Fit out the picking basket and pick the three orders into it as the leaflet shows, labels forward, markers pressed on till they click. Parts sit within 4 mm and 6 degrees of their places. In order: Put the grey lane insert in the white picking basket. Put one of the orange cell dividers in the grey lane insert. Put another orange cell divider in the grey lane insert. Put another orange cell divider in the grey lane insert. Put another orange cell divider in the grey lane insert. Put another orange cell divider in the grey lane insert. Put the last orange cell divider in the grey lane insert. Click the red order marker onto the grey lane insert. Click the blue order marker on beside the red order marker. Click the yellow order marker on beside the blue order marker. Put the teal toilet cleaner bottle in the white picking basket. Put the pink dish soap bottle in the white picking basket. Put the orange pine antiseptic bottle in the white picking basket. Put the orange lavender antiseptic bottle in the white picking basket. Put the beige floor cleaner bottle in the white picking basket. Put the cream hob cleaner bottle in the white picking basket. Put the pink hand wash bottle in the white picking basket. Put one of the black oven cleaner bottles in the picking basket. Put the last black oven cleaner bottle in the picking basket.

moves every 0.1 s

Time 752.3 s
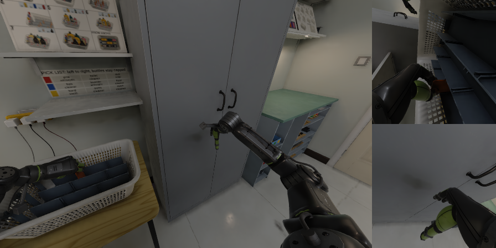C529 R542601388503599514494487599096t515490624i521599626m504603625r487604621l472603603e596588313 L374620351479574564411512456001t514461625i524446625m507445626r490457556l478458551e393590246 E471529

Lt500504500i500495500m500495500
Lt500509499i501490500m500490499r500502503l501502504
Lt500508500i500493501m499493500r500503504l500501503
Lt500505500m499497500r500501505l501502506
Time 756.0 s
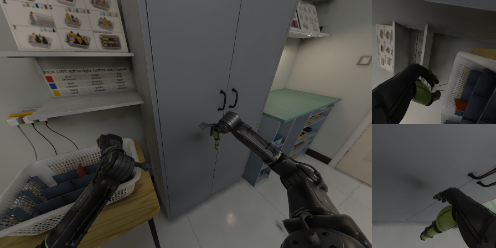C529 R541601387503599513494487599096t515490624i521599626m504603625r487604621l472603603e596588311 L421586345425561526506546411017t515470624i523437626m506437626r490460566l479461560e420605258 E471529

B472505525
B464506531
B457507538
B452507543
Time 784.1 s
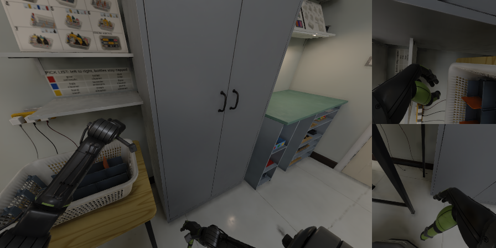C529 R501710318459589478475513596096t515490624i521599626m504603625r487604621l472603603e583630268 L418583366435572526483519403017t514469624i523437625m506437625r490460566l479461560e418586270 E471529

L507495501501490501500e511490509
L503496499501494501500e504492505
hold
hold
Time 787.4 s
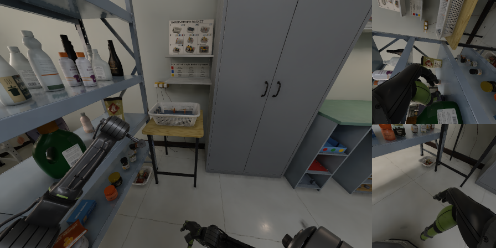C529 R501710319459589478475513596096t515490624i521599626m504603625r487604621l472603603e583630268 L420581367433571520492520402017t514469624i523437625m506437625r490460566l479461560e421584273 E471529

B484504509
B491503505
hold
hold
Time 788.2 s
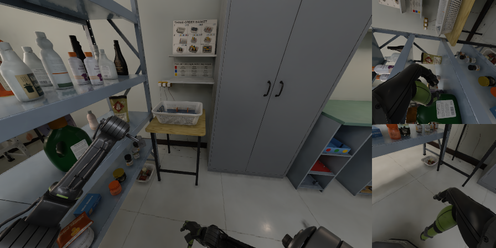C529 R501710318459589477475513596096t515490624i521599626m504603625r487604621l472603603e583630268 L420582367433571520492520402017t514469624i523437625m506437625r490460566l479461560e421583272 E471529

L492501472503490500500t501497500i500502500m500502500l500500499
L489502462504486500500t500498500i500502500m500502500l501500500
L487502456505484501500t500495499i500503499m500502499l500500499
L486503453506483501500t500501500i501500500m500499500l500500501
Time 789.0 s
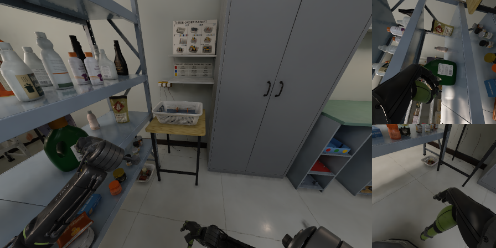C529 R501710318459589477475513596096t515490624i521599626m504603625r487604621l472603603e583630268 L410584331427569499534535412000t516456621i523445623m506445623r490460563l479461557e412597260 E471529

L486502453505482500500i501495502r500500502l500500502e522536487
L486503453505481500500e535542487
L486504452504481501500r500500501l500500501e534537486
L486503452504481501500e527529485
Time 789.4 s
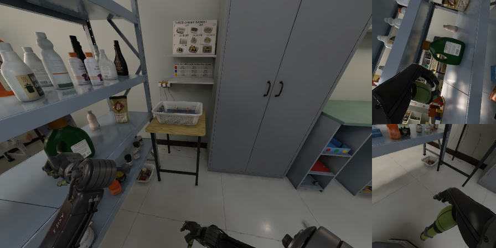C529 R501710318459589478475513596096t515490624i521599626m504603625r487604621l472603603e583630268 L404585310429569486555541428011t515466624i524440625m506440625r490460565l479461559e424613254 E471529

L486503452505482501500e521523485
L485502453505482501500e516519485
L484502453505481501500e512516485
L482503454505482501500e513514485
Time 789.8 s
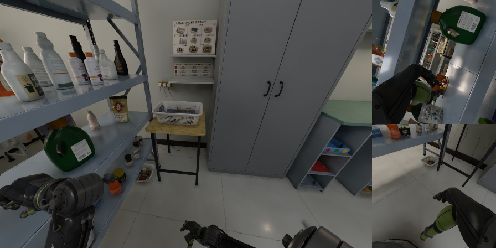C529 R501710318459589478475513596096t515490624i521599626m504603625r487604621l472603603e583630268 L398586289435571473572547449011t515466624i524440625m506439625r490460566l479461560e431622247 E471529

L479503455504483501500e513514485
L472503463503485500500e508510487
L465503472503487500500e500506489
L461503482502491501500e491503491
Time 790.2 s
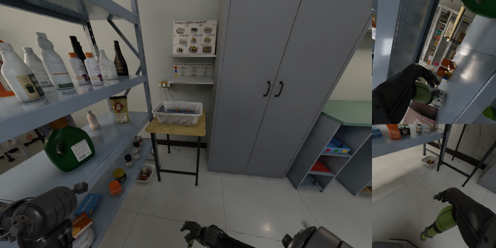C529 R501710318459589478475513596096t515490624i521599626m504603625r487604621l472603603e583630268 L387588273442573464581550469011t515466624i524440625m506439625r490460566l479461560e434627242 E471529

L459503490501495501500e484501492
L459503497501497501500e477497492
L458502502e474494492
L458502504500500500500e478494494
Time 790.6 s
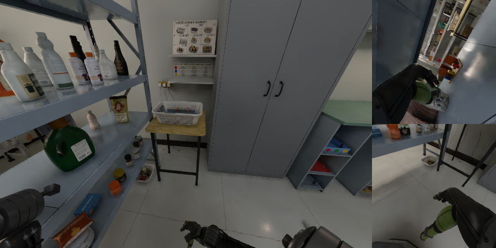C529 R501710318459589478475513596096t515490624i521599626m504603625r487604621l472603603e583630268 L369589271443573461582551474011t515466624i524440625m506439625r490460566l479461560e425625239 E471529

L459502505e482493497
L460502505e483493497
L459502505
L459502505
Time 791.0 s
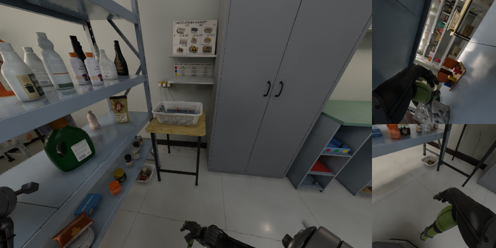C529 R501710318459589478475513596096t515490624i521599626m504603625r487604621l472603603e583630268 L351591273444573461583550474011t515466624i524440625m506439625r490460566l479461560e417622238 E471529

L459502505
L459502506
L460502505
L460502505
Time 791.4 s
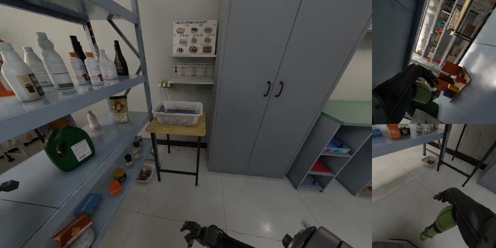C529 R501710318459589478475513596096t515490624i521599626m504603625r487604621l472603603e584630268 L333592275444573461583550474011t515466624i524440625m506439625r490460566l479461560e410617238 E471529

L460501506
L460501505
L459502505
L460502505
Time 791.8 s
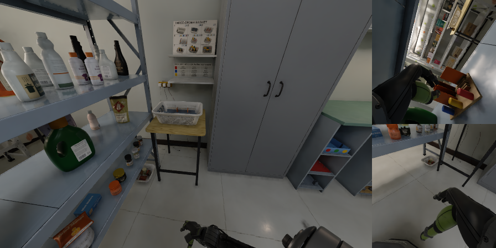C529 R501710318459589478475513596096t515490624i521599626m504603625r487604621l472603603e584630268 L315593277444573461583550474011t515466624i524440625m506439625r490460566l479461560e403610240 E471529

L461502506
L466501505
L474500504
L486499502
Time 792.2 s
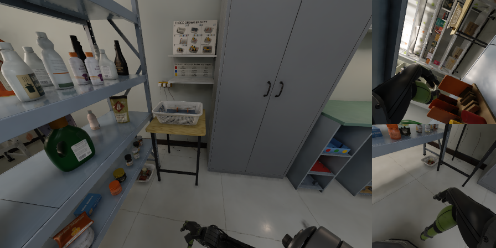C529 R501710318459589478475513596096t515490624i521599626m504603625r487604621l472603603e584630268 L300594279444573461583550474011t515466624i524440625m506439625r490460566l479461560e397601242 E471529

hold
hold
hold
hold
L500499500
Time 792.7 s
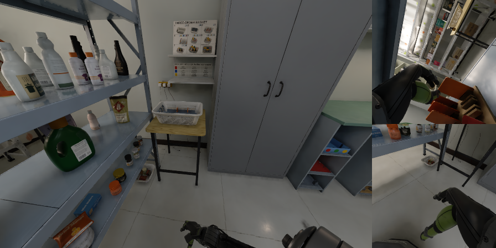C529 R501710318459589478475513596096t515490624i521599626m504603625r487604621l472603603e584630268 L299594280443573462582551474011t515466624i524440625m506439625r490460566l479461560e397600242 E471529

L498500500500500498500
L495501501500500496500
L493502502499500494500
L492503502498500493500
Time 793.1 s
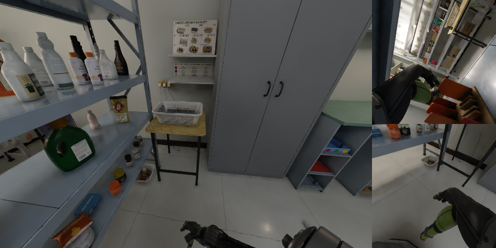C529 R501710318459589478475513596096t515490624i521599626m504603625r487604621l472603603e584630268 L297596280447575461585546474011t515466624i524440625m506439625r490460566l479461560e395596244 E471529

L493504501499500493500
L494505501499500494500
L496506501499500496500
L498508501
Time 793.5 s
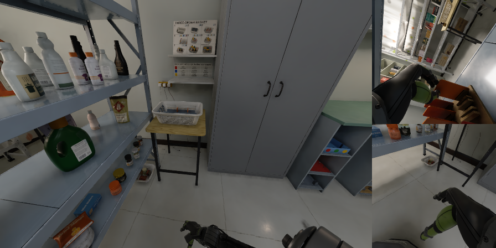C529 R501710318459589478475513596096t515490624i521599626m504603625r487604621l472603603e584630268 L294599281455579459589537473011t515466624i524440625m506439625r490460566l479461560e393590246 E471529

L500508500
hold
hold
hold
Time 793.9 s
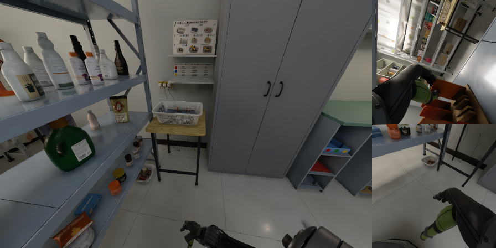C529 R501710318459589478475513596096t515490624i521599626m504603625r487604621l472603603e584630268 L294601281454579459589537473011t515466624i524440625m506439625r490460566l479461560e393591246 E471529

hold
hold
L502498500
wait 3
Lt500494500i500505500m500504501
hold
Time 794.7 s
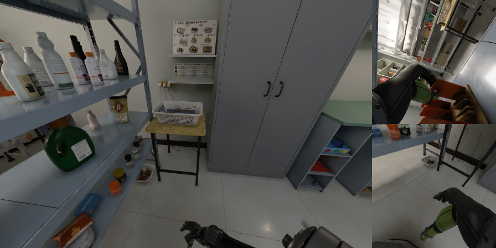C529 R501710318459589478475513596096t515490624i521599626m504603625r487604621l472603603e584630268 L294601281454579459589537473010t515465625i524441625m506440625r490460566l479461560e394591246 E471529

Lt500494500i500505500m500505500
Lt500495500i500505500m500506500
Lt500500499i500505500m500501500
Lt501492497i499503499m500504498r500500499l500500499
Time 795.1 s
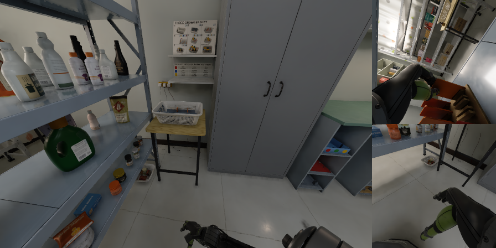C529 R501710318459589478475513596096t515490624i521599626m504603625r487604621l472603603e584630268 L294601281454579459589537473001t515462625i524446626m506444627r490460566l479461560e393591246 E471529

L501495499t502483494i498505497m499506496r500500497l500500497
L500488498t503477491i498507496m499509495l501500497
L502483498t503479492r500500497
L506482498501500503500t503481492i498509496m500510494r500500497l501499497
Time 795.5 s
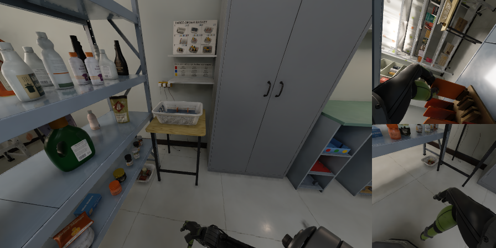C529 R501710318459589478475513596096t515490624i521599626m504603625r487604621l472603603e584630268 L294597281455579459589537473000t515458624i524446625m506444626r491460563l479461557e393589246 E471529

L511482498501500506500
L514482497501500509500m499509495r500500497
L519483497502500509500m499508496r500500497l500500498
L526487496502500506500
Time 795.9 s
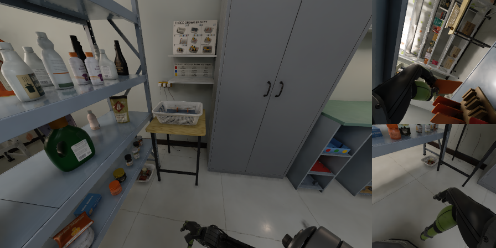C529 R501710318459589478475513596096t515490624i521599626m504603625r487604621l472603603e584630268 L300590280446574461584548474000t515458624i523446625m506445624r491460560l479460554e396597244 E471529

L536492495500500504500r499499497l500500498
L546496494
L551498493e518527493
L554499493t502481492r500499499l500499499e519524494
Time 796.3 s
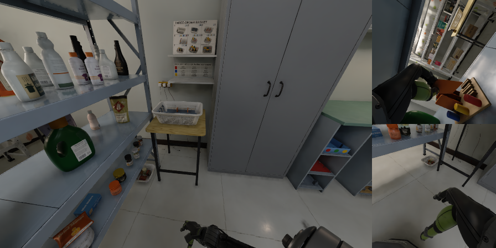C529 R501710318459589478475513596096t515490624i521599626m504603625r487604621l472603603e584630268 L318587278442572462582551474000t515458624i523446625m507445624r490459557l479460552e403609241 E471529

L554500493500499499500
L554499493
L553499493r500498499l500499499
L553499493
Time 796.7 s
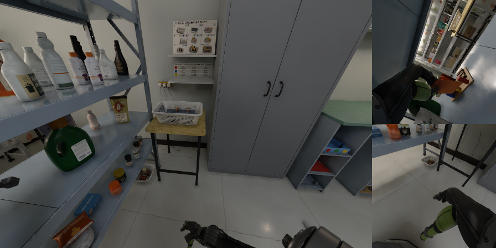C529 R501710318459589478475513596096t515490624i521599626m504603625r487604621l472603603e584630268 L342587274443573462582551474000t515458624i523446625m507445624r490458556l478459551e413618239 E471529

L554500493
L553500493
L553499494e519509501
L554499494
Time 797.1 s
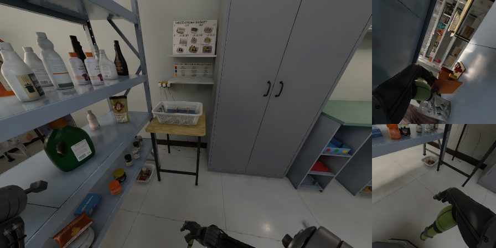C529 R501710318459589478475513596096t515490624i521599626m504603625r487604621l472603603e583630268 L365587272443573462582551474000t515458624i523446625m507445624r490457556l478458550e422624239 E471529

L553499495499500500500
L553499497499501500500
L548497508499503499500
L539494525498508499500e516494519
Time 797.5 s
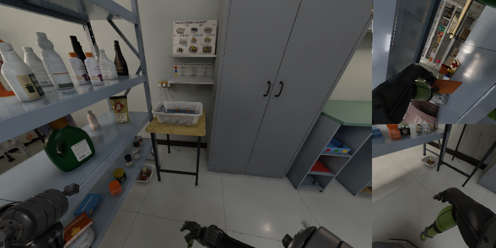C529 R501710318459589478475513596096t515490624i521599626m504603625r487604621l472603603e583630268 L388587272442573464581551472000t515458624i523446625m507445624r490457556l478458550e432626242 E471529

L528492540498512500500e503488521
L518491548498514500500e494484521
L511491550498515499500e489481521
L508491551498516499500e489480520
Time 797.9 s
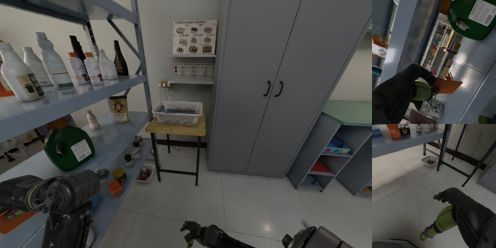C529 R501710318459589478475513596096t515490624i521599626m504603625r487604621l472603603e583630268 L397583291435572474574550454000t515458624i523446625m507445624r490457556l478458550e431620251 E471529

L508490551498516500500e490480519
L509490551498516500500e491479518
L509490550498517500500e492480516
L510490547499518500500e494482514
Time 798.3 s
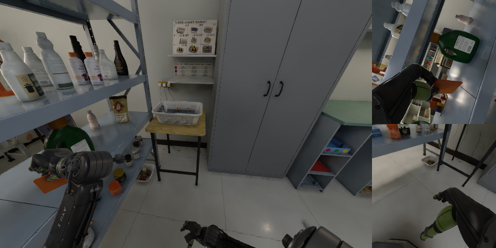C529 R501710318459589478475513596096t515490624i521599626m504603625r487604621l472603603e583630268 L401579314431571487561547436000t515458624i523446625m507445624r490457556l478458550e427611258 E471529

L510490544499519500500e490482511
L510491539498520500500m499508497e491485508
L509492533498520500500e495490506
L509493528498519500500e498494504
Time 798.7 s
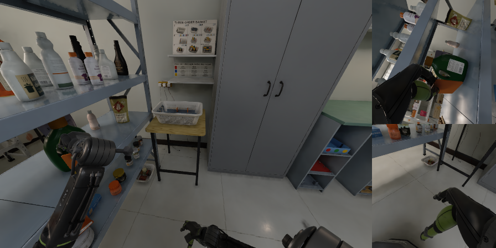C529 R501710318459589478475513596096t515490624i521599626m504603625r487604621l472603603e583630268 L405576332429570504540545420000t515458624i523446625m507445625r490457556l478458550e425604262 E471529

L510493525498519500500e497495502
L510493523499519500500e488491500
L509493521499519500500e478487498
L508494520498519500500e474483497
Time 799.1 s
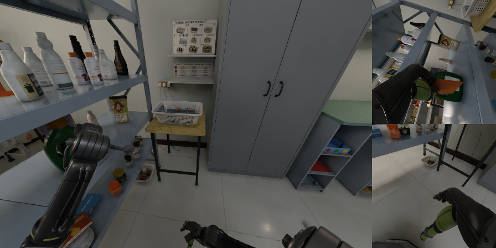C529 R501710318459589478475513596096t515490624i521599626m504603625r487604621l472603603e583630268 L410573343433571522515542411000t515458624i523446625m507445625r490457556l478458550e420600263 E471529

L508493520498519500500e474480497
L508493521498519500500e474478497
L508494521498519500500e477478497
L508493520498519500500e481479497
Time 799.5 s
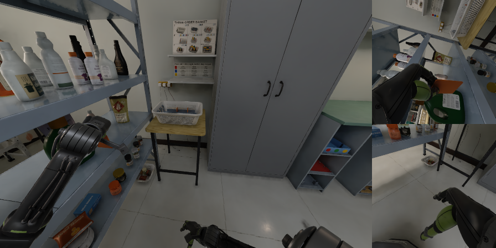C529 R501710318459589477475513596096t515490624i521599626m504603625r487604621l472603603e583630268 L415571354440571537489539408000t515458624i523446625m507445625r490457556l478458550e410591262 E471529

L507493518499517500500e486482498
L505495514499513500500
L503496509500509500500
hold
